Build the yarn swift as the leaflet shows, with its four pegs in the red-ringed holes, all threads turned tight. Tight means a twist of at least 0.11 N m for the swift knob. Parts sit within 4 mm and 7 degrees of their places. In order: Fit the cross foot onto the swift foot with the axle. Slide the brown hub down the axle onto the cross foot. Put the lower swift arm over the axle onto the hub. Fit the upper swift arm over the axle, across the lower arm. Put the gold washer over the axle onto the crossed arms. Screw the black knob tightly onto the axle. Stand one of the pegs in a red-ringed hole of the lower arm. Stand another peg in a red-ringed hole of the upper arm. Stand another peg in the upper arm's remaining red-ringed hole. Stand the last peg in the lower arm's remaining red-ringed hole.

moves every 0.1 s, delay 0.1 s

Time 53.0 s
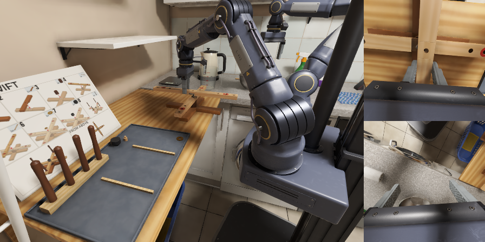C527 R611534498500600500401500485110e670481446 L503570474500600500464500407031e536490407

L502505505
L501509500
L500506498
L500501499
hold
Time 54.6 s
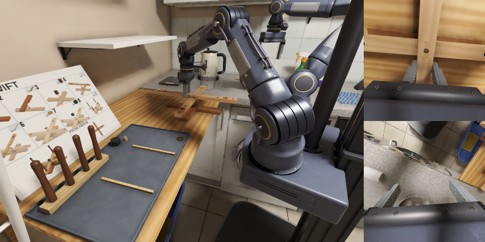C527 R612534498500600500401500485110e670481446 L504577477500600500464500407031e536493410

L500499499
L499499498
L500499497
L501499498
hold
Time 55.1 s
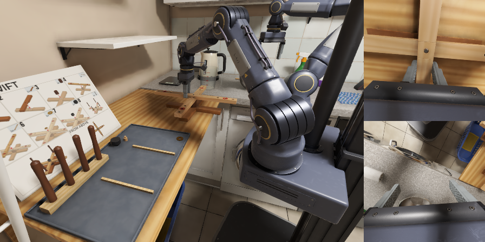C527 R612534498500600500401500485110e670481446 L504577477500600500464500407031e536492410

L500500499
hold
L500500499
hold
hold
L500499499
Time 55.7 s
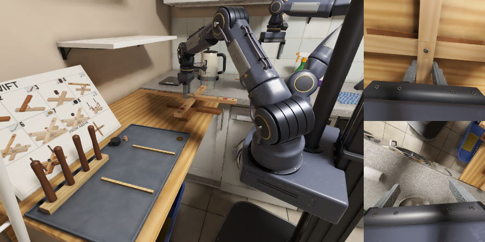C527 R612534498500600500401500485110e670481446 L504578477500600500464500407031e535493410

L500500500
L500500498
L500501497
L501501497
L502501498
L501503498
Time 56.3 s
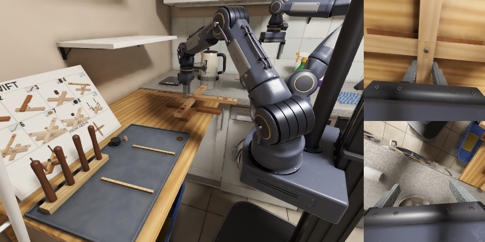C527 R611534498500600500401500485110e670481446 L504578477500600500464500407031e535493410

L501504498
L500504498
hold
hold
L500500498
L500498498
